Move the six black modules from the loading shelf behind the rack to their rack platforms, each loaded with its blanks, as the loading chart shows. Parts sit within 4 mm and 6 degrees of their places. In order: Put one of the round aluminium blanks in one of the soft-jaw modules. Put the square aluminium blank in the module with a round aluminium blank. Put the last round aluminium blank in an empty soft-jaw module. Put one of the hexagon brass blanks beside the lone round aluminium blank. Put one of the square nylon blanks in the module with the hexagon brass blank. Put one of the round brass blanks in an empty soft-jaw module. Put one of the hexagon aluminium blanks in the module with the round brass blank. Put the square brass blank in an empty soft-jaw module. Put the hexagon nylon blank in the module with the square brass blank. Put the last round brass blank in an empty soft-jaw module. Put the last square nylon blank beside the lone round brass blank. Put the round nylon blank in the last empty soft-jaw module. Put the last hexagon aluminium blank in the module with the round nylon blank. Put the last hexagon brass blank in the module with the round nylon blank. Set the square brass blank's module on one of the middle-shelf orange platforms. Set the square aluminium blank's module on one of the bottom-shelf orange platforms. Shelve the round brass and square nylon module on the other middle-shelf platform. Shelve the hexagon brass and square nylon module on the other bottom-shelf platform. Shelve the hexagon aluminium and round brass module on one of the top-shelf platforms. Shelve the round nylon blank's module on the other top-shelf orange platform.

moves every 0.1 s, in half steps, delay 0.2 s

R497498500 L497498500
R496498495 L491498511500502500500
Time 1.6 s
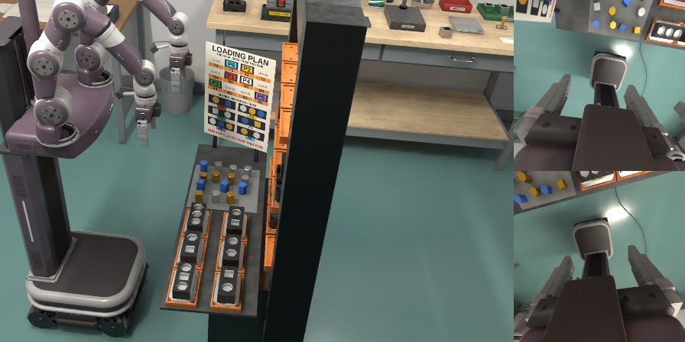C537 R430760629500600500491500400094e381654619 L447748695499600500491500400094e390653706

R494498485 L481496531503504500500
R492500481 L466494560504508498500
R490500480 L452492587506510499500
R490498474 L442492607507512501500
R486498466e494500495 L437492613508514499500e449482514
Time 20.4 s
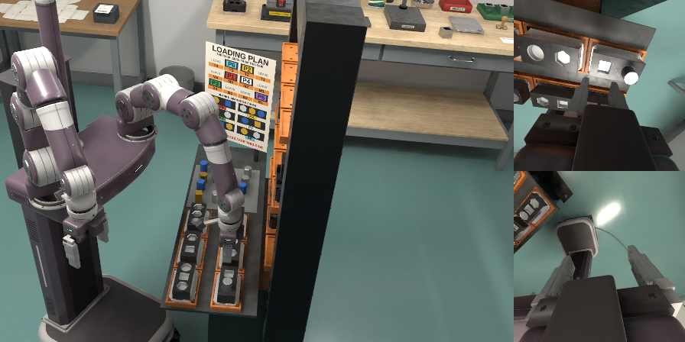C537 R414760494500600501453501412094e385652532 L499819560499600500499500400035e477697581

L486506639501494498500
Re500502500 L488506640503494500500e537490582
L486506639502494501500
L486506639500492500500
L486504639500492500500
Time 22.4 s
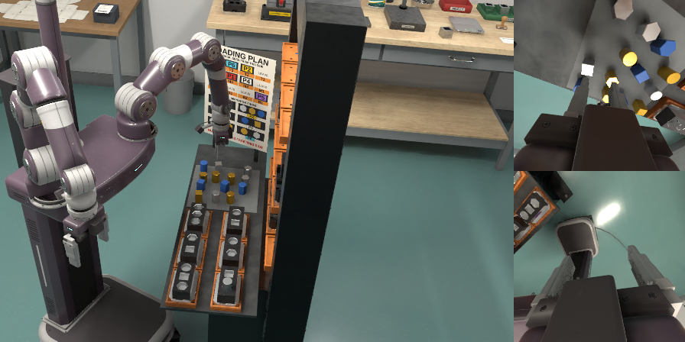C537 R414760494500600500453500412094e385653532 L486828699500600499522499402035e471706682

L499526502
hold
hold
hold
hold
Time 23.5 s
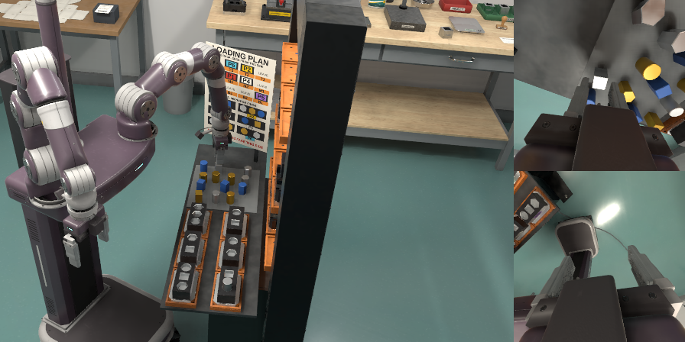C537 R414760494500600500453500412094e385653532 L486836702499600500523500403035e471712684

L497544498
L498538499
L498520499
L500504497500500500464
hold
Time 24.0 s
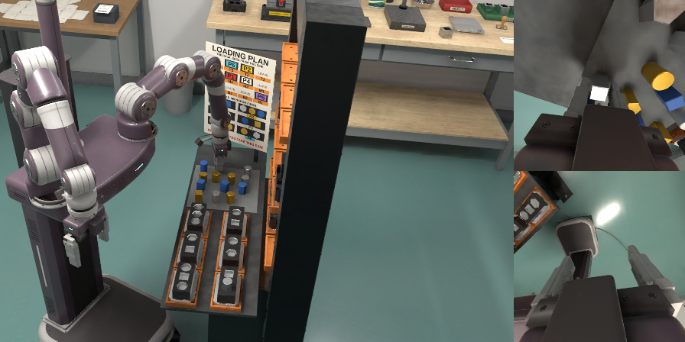C537 R414760494500600500453500412094e385653533 L486845701499600500523500403035e472721685

hold
hold
L500494500
L498474499
L498452499
L498430496
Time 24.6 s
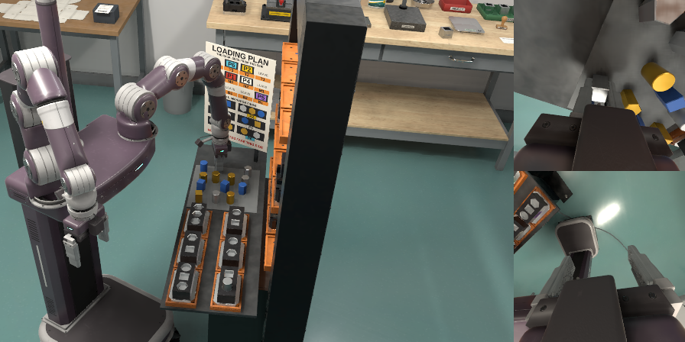C537 R414760494500600500453500412094e385653532 L486844701499600499523500403025e472719684

L499420484
L504434455498502499500
L508460425498504499500
L511482395500506500500
L513494376499506502500
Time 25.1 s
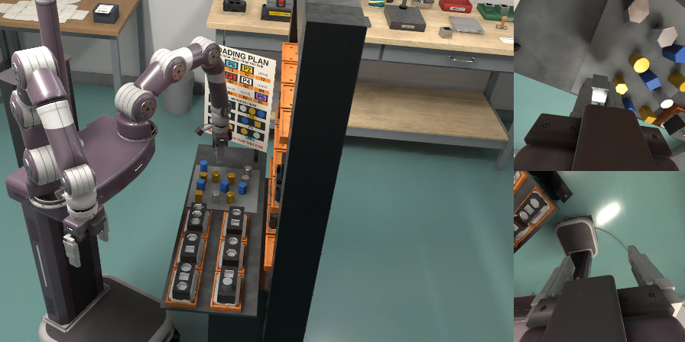C537 R414760494500600500453500412094e385653532 L487828695500600500522500402025e473703678

L514498369499508502500
L514498369498508499500
L514498369498508499500
L512498367499506502500
L513498366497506500500
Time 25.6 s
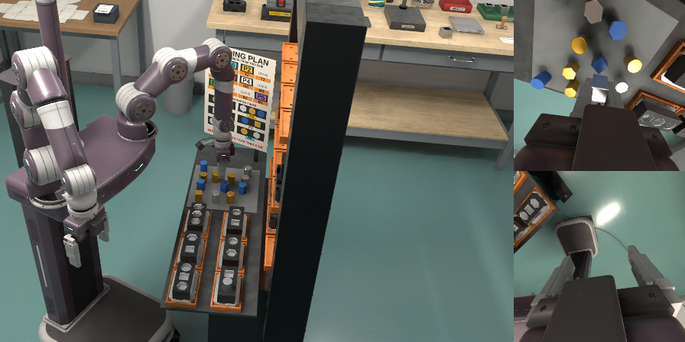C537 R414760494500600500453500412094e385652533 L490826663500600500516500401025e485699657

L513498366498508499500
L512498367498508499500
L509500368498506499500
L511500369497506500500
L512498367497508500500
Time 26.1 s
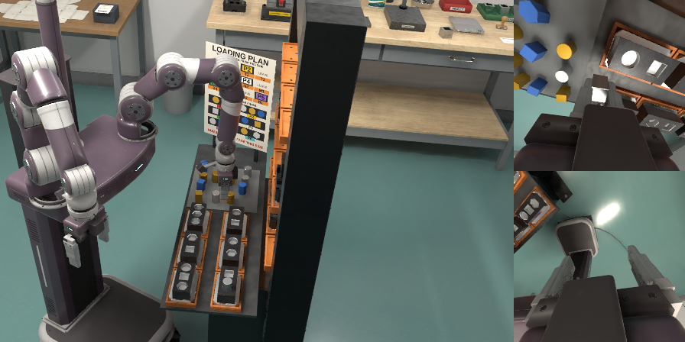C537 R414760494500600500453500412094e385652533 L494826629500600501509501400025e491699625

L512496367497508500500
L509498371498508499500
L509498371498508499500
L512498367500508500500
L513496366500506500500
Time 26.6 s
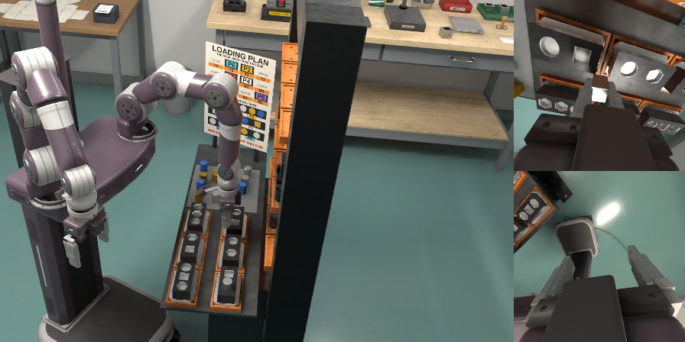C537 R414760494500600500453500412094e385652533 L497826594500600500503500400025e487699596

L512496367497506500500
L510496373497506500500
L510498383497508500500
L509504411
L505508441
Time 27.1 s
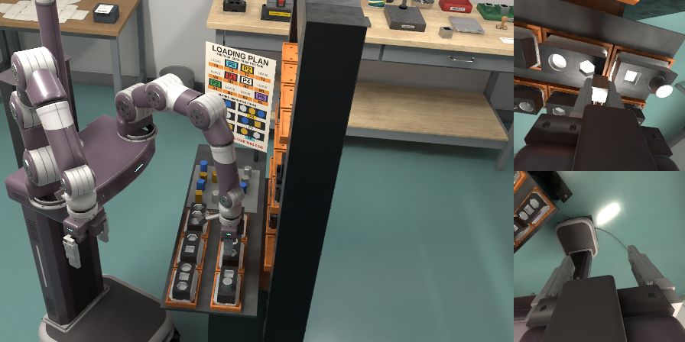C537 R414760494500600500453500412094e385652533 L501826561499600501497501400025e479705577

L502506471498502499500
hold
hold
hold
hold
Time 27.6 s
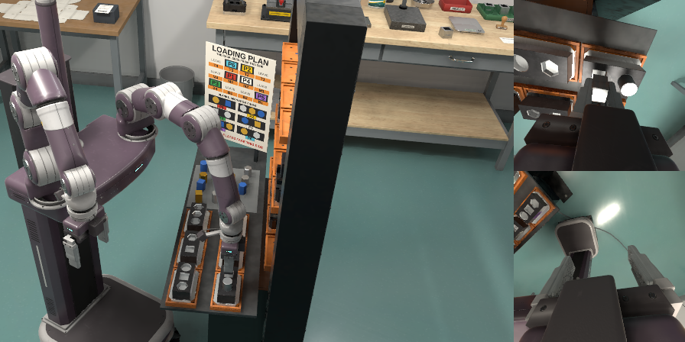C537 R414760494500600500453500412094e385652533 L502827550500600501495501400025e477709573

hold
L500502503
L502506504
L502508504
L502510504
L500510503
L499510502
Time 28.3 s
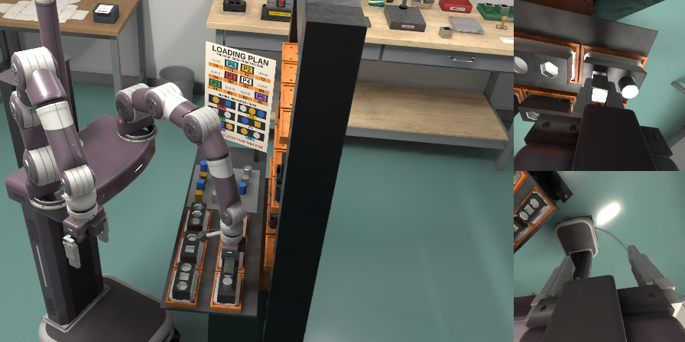C537 R414760494500600500453500412094e385652533 L502829550500600501495501400025e478711573

L499508502
L499510502
L499510502
L499510502
L499508502
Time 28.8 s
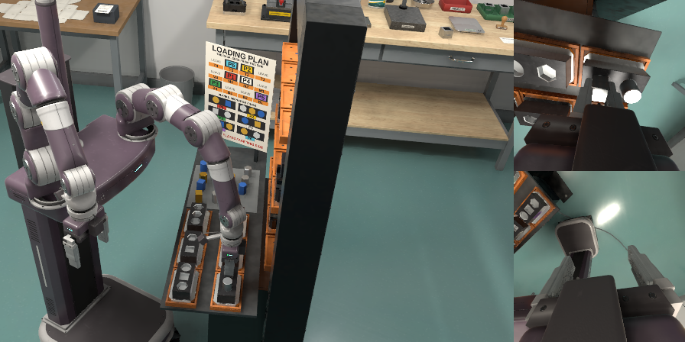C537 R414760494500600500453500412094e385652533 L502832550500600501495501400025e478713573

hold
hold
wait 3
L499498504
hold
hold
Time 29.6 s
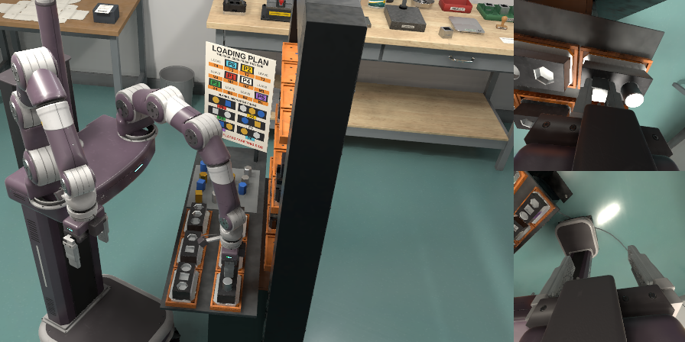C537 R414760494500600500453500412094e385652533 L502834550500600501495501400025e478715573

L498498503500500500515
L498498503500500500507
hold
hold
L500494500
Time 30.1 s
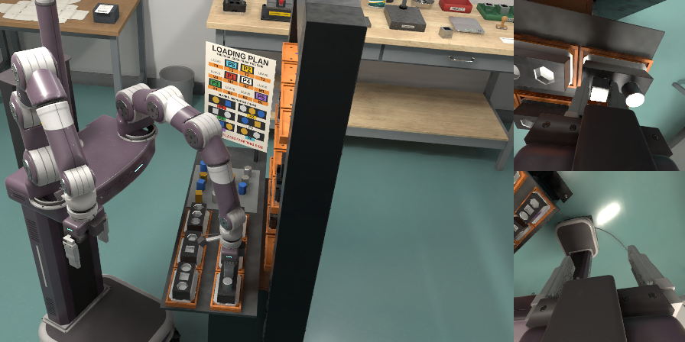C537 R414760494500600500453500412094e385652533 L502834551500600500495500400032e478714573

L499474502
L499450504
L498434509
L496436522502500501508
L491460554
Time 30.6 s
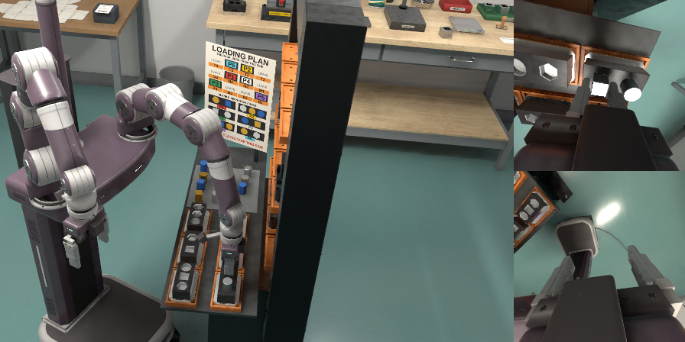C537 R414760494500600500453500412094e385652533 L502829551500600500495500400032e478709574

L487486589
L483502616
L481506629
L478506635
L477506637
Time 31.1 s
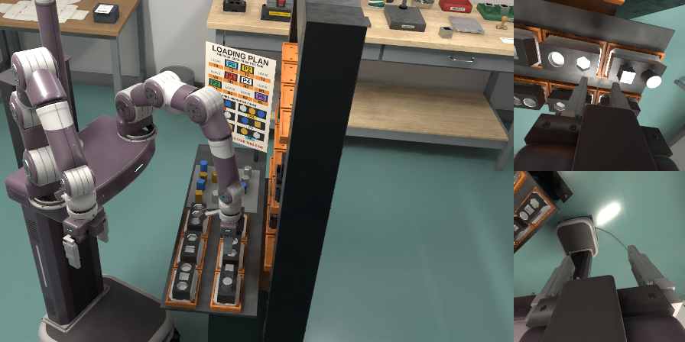C537 R414760494500600501453501412094e385653533 L499821571499600500495500400040e481697587

L477506637
L479506638
L480506636
L483504636
L483502636
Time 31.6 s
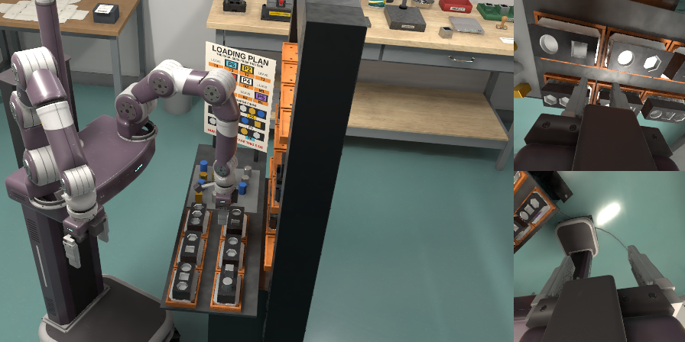C537 R414760494500600501453501412094e385653532 L493822607499600500495500400040e488695612

L483502636
L483502636503498500500
L485506630
L489524608
L494542579
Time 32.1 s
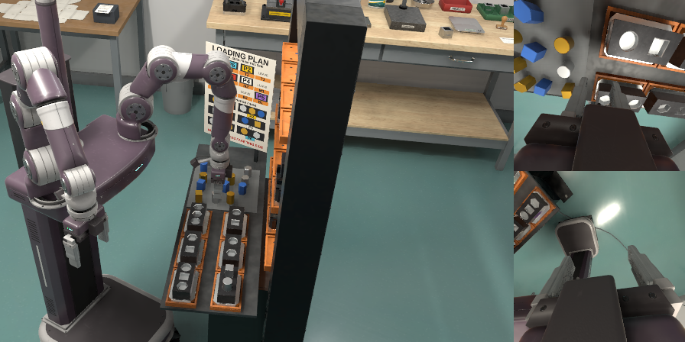C537 R414760494500600501453501412094e385653532 L488824638499600499495499400040e483697638

L500550543
L503544515
L505524504
L504506501
hold
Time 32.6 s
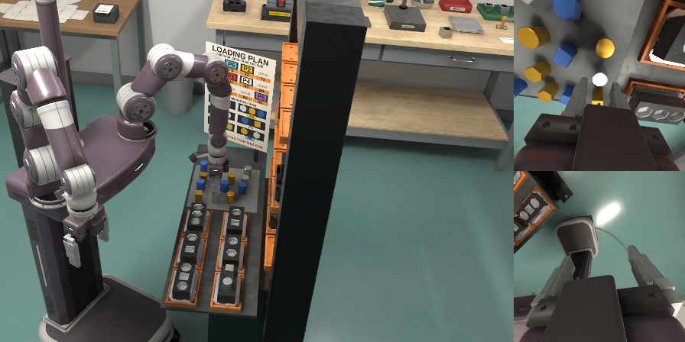C537 R414760494500600500453500412094e385653533 L486835655499600499495499400040e479709652

L500498500
L500502500
L498520499
L497536498
L500540497
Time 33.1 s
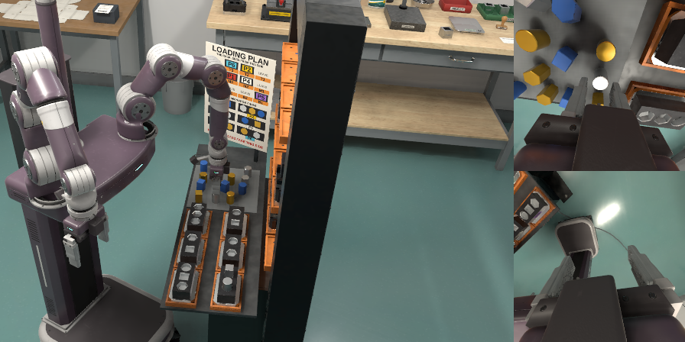C537 R414760494500600500453500412094e385652533 L486836655500600500495500400040e478709652

L498536499
L498520499
L498502499501500498460
L500496500
hold
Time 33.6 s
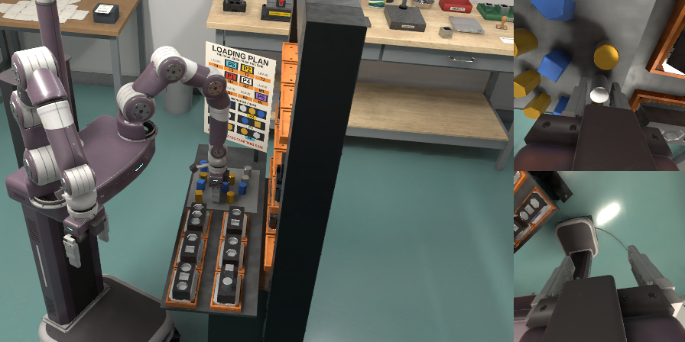C537 R414760494500600500453500412094e385653533 L486845655499600500495500400040e478718651

hold
L500492500
L498472499
L498448499
L498428493
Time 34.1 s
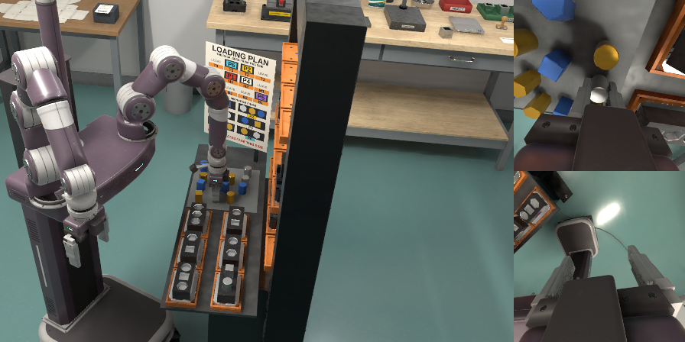C537 R414760494500600500453500412094e385653533 L486844655500600500495500400028e477718651

L495420481
L488438447
L482466412
L477486383
L474494368
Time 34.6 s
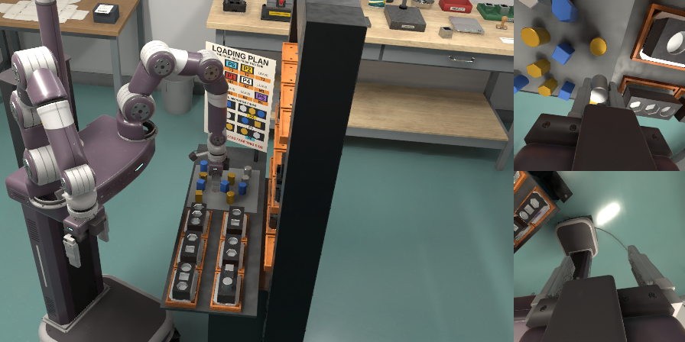C537 R414760494500600500453500412094e385653533 L485827648500600501496501400028e473700641

L470498363496502499500
L468500361
L468502361
L468502366
Re500502500 L468502369e494500381
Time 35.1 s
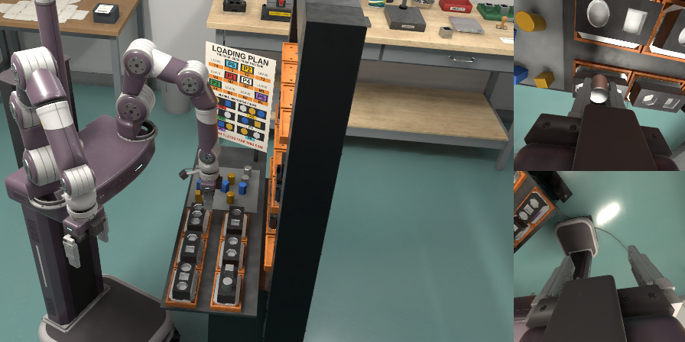C537 R414760494500600500453500412094e385652533 L479825613500600500495500400028e468699613

L473498362e463502395
Re501500498 L477494360499500502500e434506418
L478492362e428508436
Re499502502 L479492367e440512441
L472498379e465512435
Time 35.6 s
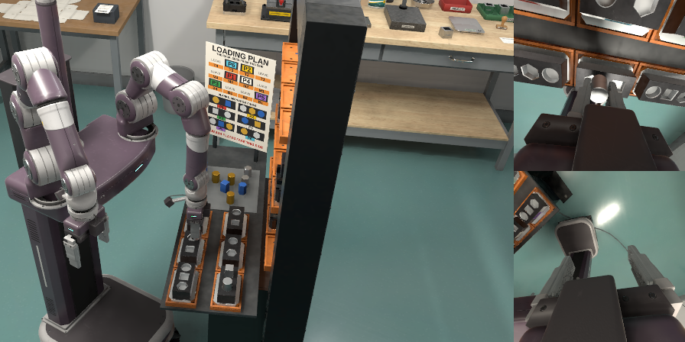C537 R414761494500600500453500412094e385653533 L472826579500600501495501400028e461700586

L480504408
L487508442
L492506474
hold
L499498502
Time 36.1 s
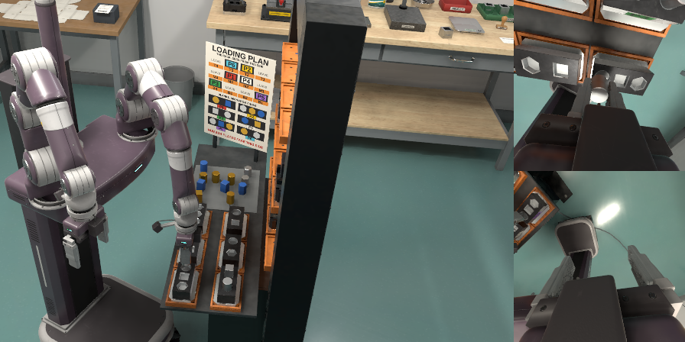C537 R414761493500600500453500412094e385653533 L468827555500600501495501400028e455704574

hold
hold
L500504503
L502508504
L504508505
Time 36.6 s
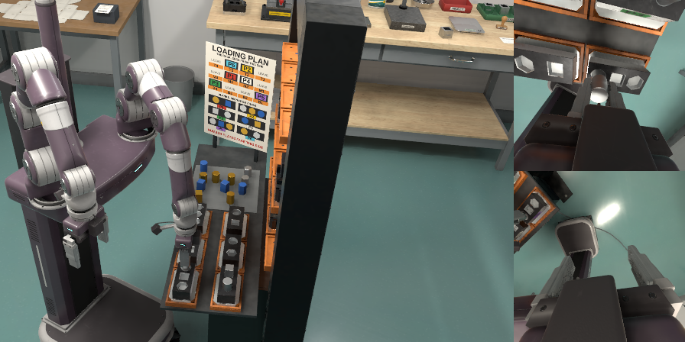C537 R414760494500600500453500412094e385653533 L467827554500600500495500400028e455704574

L504508505
L500510503
L499510502
L499510502
L499510502
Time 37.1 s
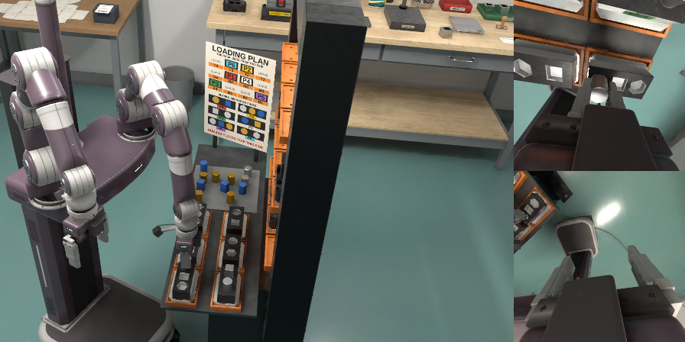C537 R414760494500600500453500412094e385653533 L468830555500600500495500400028e456707574

L499510502
L499510502
L500508503
hold
hold
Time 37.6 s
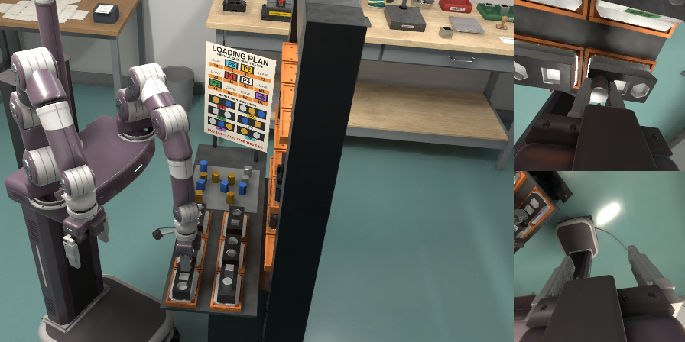C537 R414760494500600500453500412094e385653533 L468833555500600501495501400028e456709573

L499498502500500500514
L499498502500500500507
hold
hold
hold
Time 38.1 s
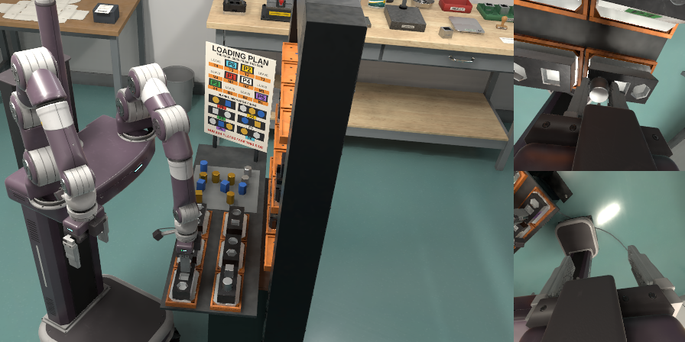C537 R414760494500600500453500412094e385653533 L468834555500600501495501400035e456710573

L499484502
L499460502
L501442506
L500432513502500501505
L504448541
L509476573502500501497
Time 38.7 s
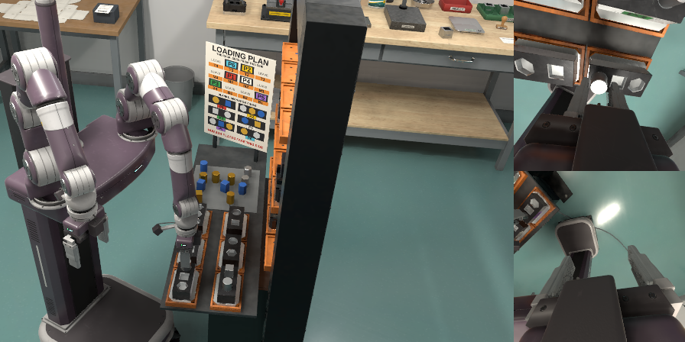C537 R414760494500600500453501412094e385653533 L468825556500600500495500400035e455700576

L513498604
L514504625500500500500
Re500498500 L515504633500502500500e531494580
Re500496500 L516504636e516500596
Re500496500 L514504638e506504606
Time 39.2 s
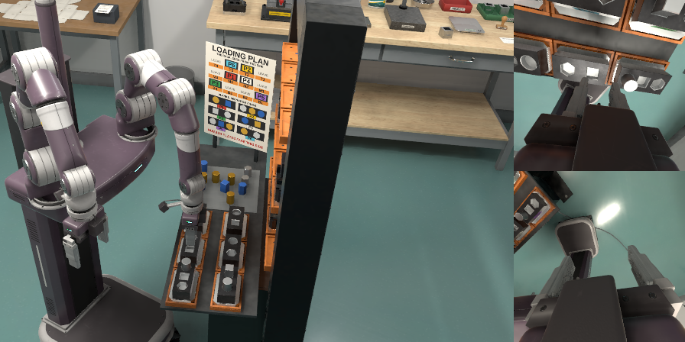C537 R414760494500600501453501412094e385653532 L471820579499600500495500400038e461694592

Re500496500 L514504638e506506606
L516504636501502498500e515504601
L516506639e519504599
L515506641e515506601
Re498502503 L513506639e507508602
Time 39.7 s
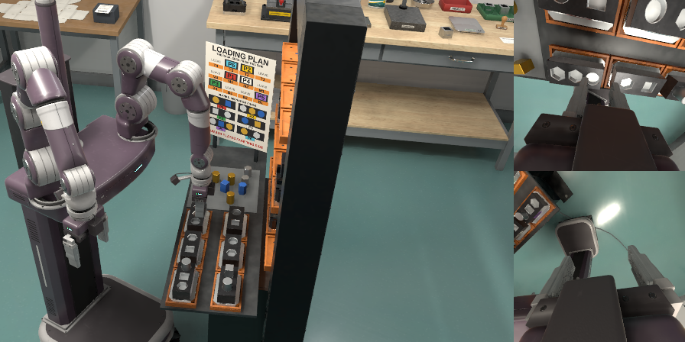C537 R414760494500600501453501412094e385652532 L475821614499600499494499400038e464695619

Re499498502 L512504638503504500500e499508598
Re500496500 L512504641e499510596
L512504641
L513504639
L514504638504502501500
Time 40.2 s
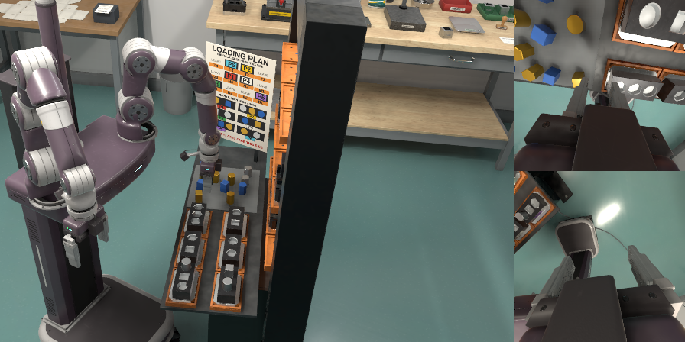C537 R414760494500600500453501412094e385652532 L480823649500600498492498400038e464698646

L514504635
L512518615
L508540587
L504550551
L501550521
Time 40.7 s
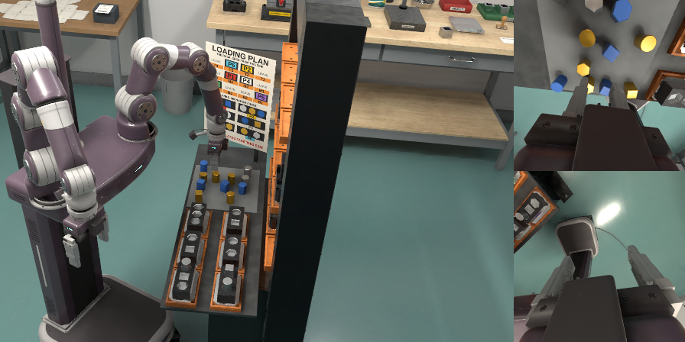C537 R414760494500600500453501412094e385652532 L484827681500600498491498400038e463707664

L501534506
L498514499
hold
hold
hold
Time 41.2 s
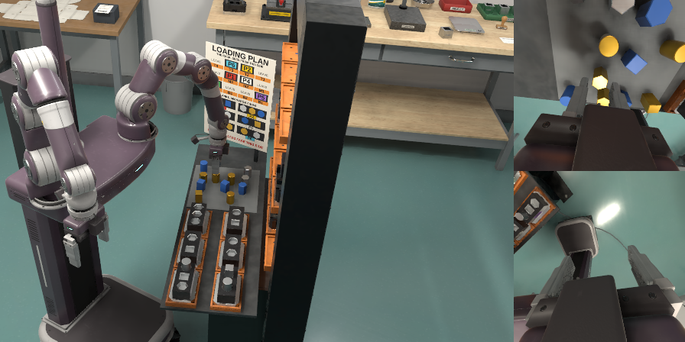C537 R414760494500600500453500412094e385652532 L484836686499600499491499400038e465714667

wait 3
L500498497
hold
hold
L498518499
L497538500500502500500
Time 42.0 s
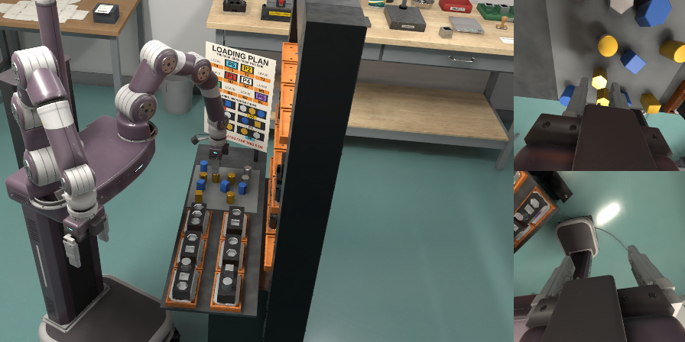C537 R414760494500600500453500412094e385652532 L484836685499600500491500400038e465714666

L497546500
L498540499
hold
L500502500501500498462
hold
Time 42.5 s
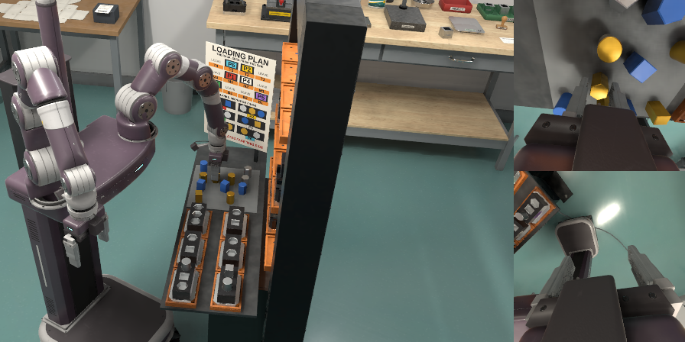C537 R414760494500600500453500412094e385652532 L484845685499600499490499401038e466722668

L498498499
hold
L498494499
L498476499
L498452499
L498428499
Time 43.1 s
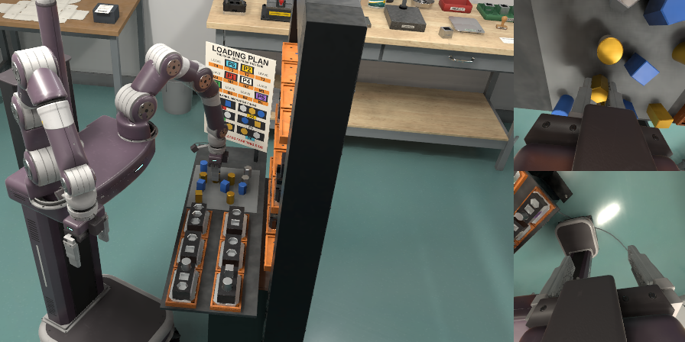C537 R414760494500600500453500412094e385652532 L484845685500600500490500401027e466721668

L498412496
L499408489
L498416473
L492444438
L488472405
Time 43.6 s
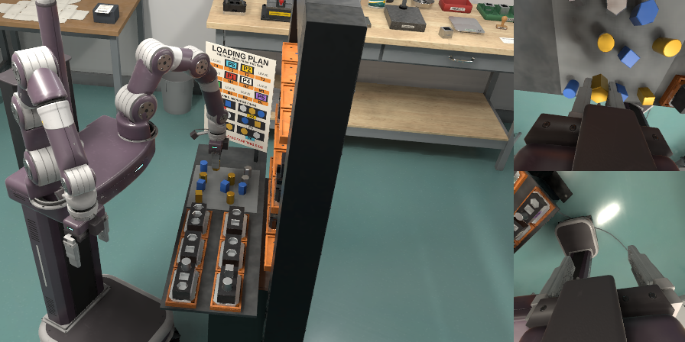C537 R414760494500600500453500412094e385652532 L484825684500600500490500401027e462702662

L485490379
L484494368497498500500
L484496364
L484498364
L482498364497498500500
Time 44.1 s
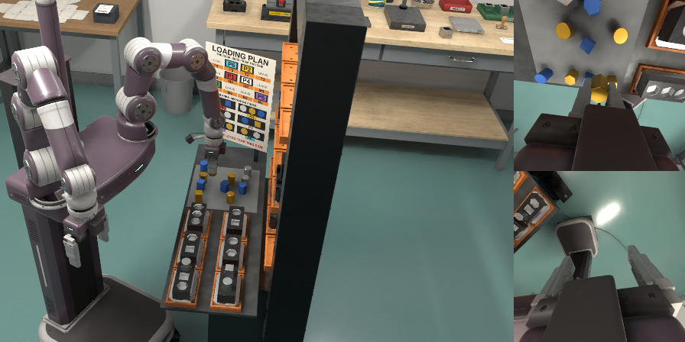C537 R414760494500600500453500412094e385652532 L481819660500600501491501400027e463695649

Re500498500 L483498365e498494408
L483498365
L483496362
Re500498500 L481496361497496500500e482500402
Re500498500 L482498364e468506407
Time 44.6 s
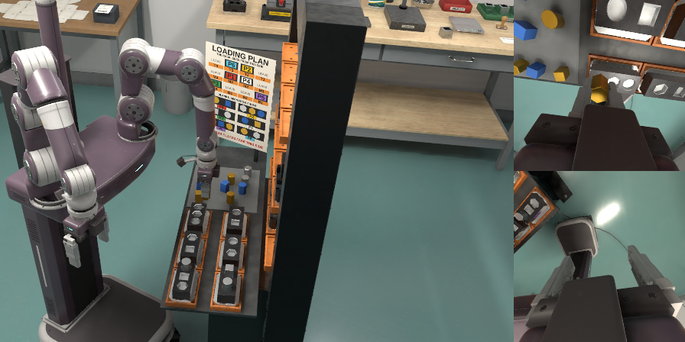C537 R414760494500600500453500412094e385652532 L477819622500600501491501400027e464692619

L483496365497496500500
L482496364
L483496362
L482496364496498502500
L482496364
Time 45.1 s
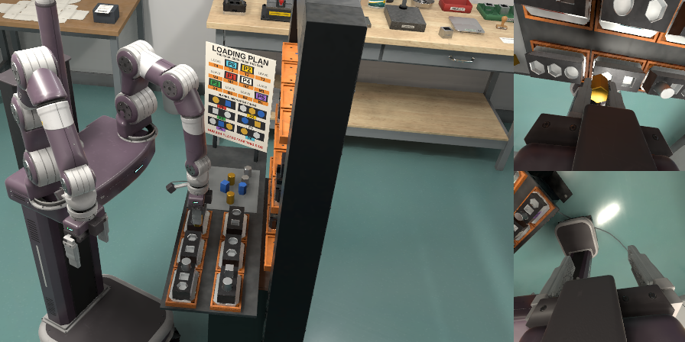C537 R414760494500600500453500412094e385652532 L473819587500600501493501400027e457694595

L482496364497498500500
L482494367
L482496370
L484510387
L489524410497498500500
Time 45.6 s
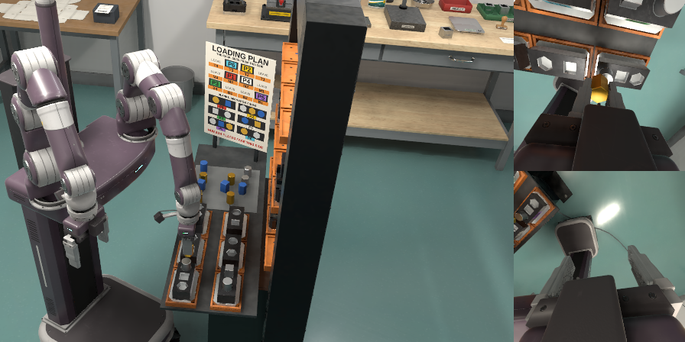C537 R414760494500600500453500412094e385652532 L468818552500600502494502400027e451700577

L493536447
L496540479
L498526496497500500500
hold
hold
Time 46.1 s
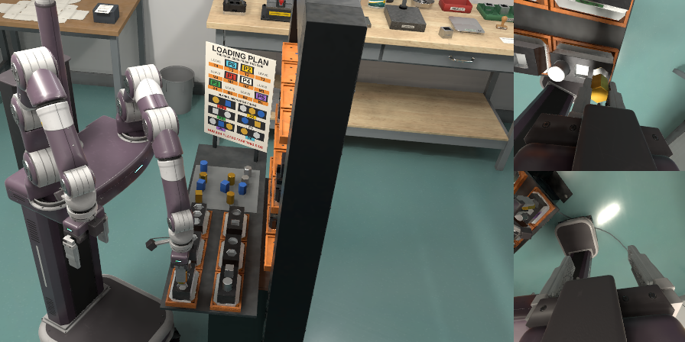C537 R414761493500600500453500412094e385652532 L466826536500600501495501400027e450710569

hold
hold
L500502503
L502506501
L502508501
L502508501
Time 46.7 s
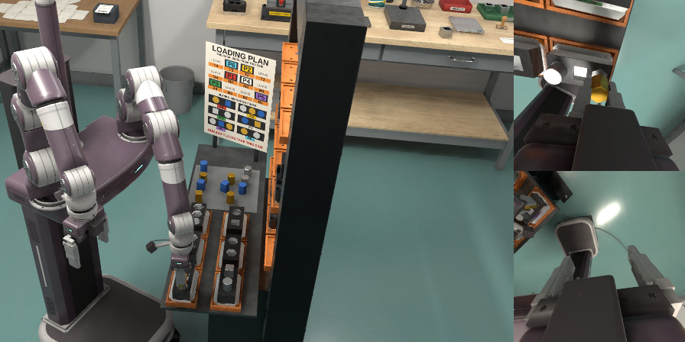C537 R414760494500600500453501412094e385652532 L467828536500600501495501400027e450712569

L500508503
L499508502
L499508502
L499508502
L499510502
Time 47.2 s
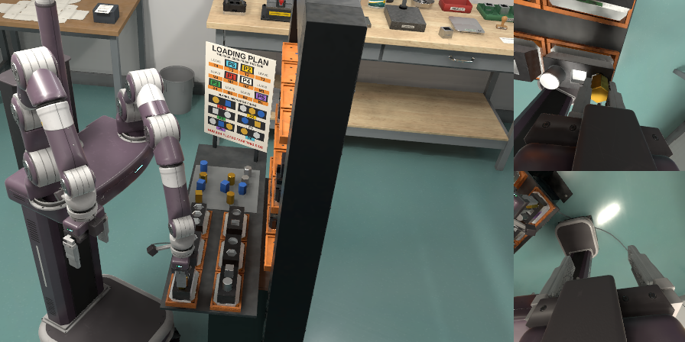C537 R414760494500600500453500412094e385652532 L467831535500600501495501400027e451714568

L499508502
L499508502
L499506502
hold
hold
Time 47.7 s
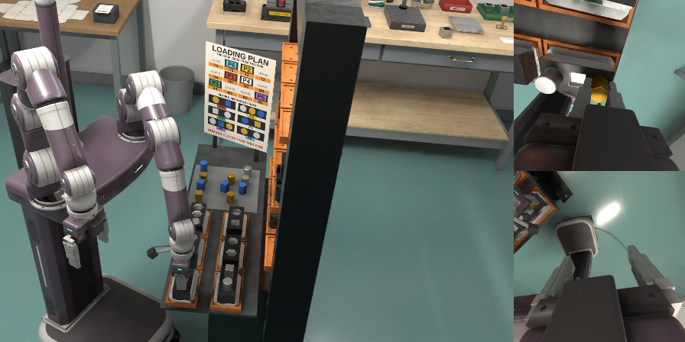C537 R414760494500600500453500412094e385652532 L467834536500600501495501400027e451716568

L499500502500500500514
L499500502500500500507
hold
hold
L500494503
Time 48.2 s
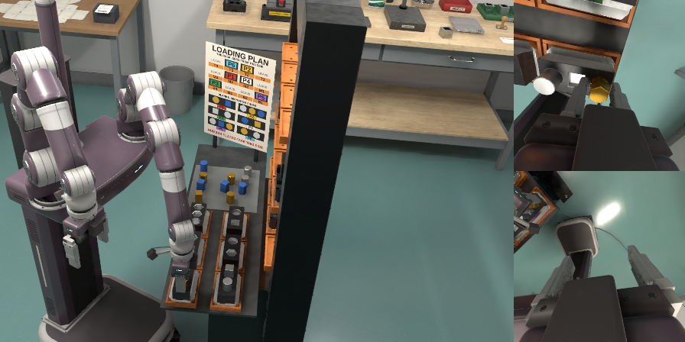C537 R414760494500600500453501412094e385652532 L467834535500600501495501400034e451717567

L500472503
L499448504
L500430513
L505426529502502501504
L512450565502508501500
